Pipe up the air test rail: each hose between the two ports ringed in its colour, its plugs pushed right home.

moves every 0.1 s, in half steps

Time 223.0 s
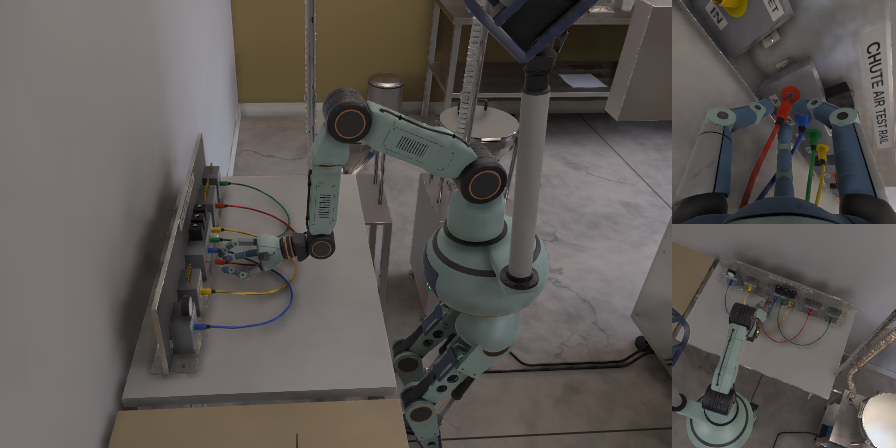C534 R432736554403521492482451585027t500478647i519511646m482511646e507637562

Rm498499501
R498504502
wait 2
Rm498500500
hold
Rt500509500i491495501m508495500
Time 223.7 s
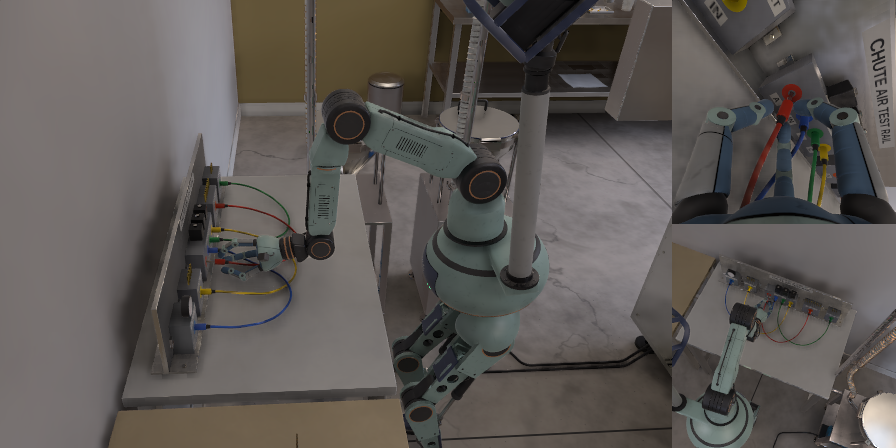C534 R431737555403521492482451585027t500478647i519511646m482511647e506638563

Rt500510500i491495500m509495500
Rt500509500m509495500
hold
Rt500506499i497498500m508494498
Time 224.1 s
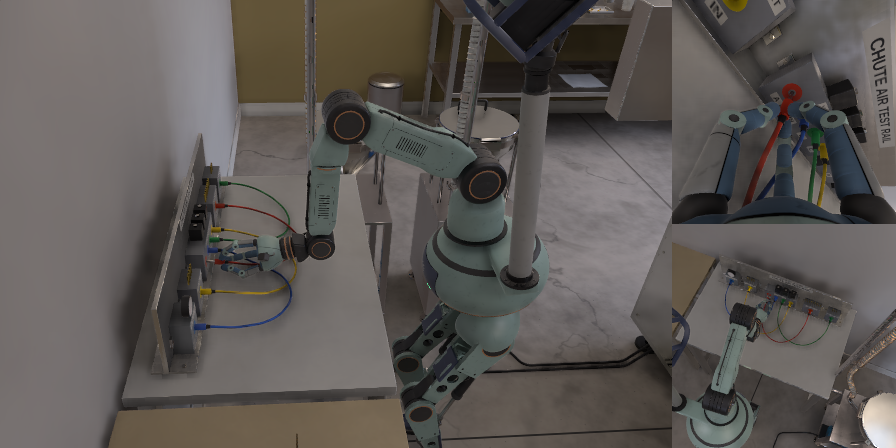C534 R431737555403521492482451585012t500486648i512507647m488507648e506638563

Rt500508498i495497499m511492496
Rt500510496i494497498m514490493
Rt500511494i492496496m515489490
Rt500512493i491495495
Rt500512491i490495493m514488490
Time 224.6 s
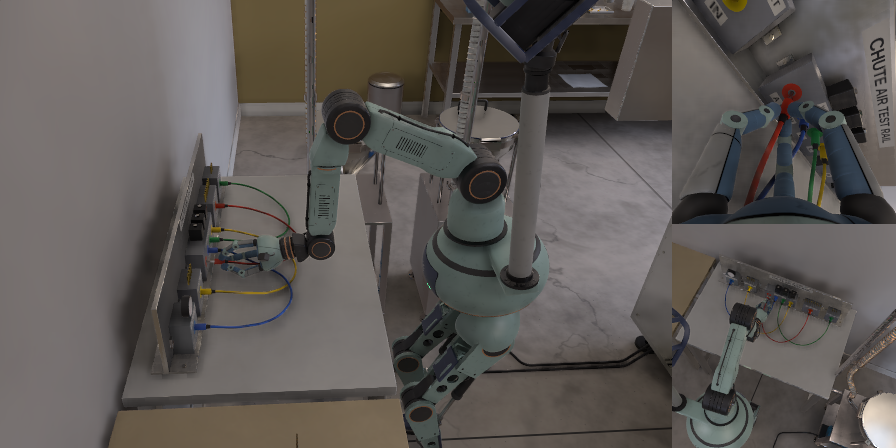C534 R431737555403521492483451585010t500487647i512507648m489507648e506638563

hold
hold
hold
R500496498501502496500
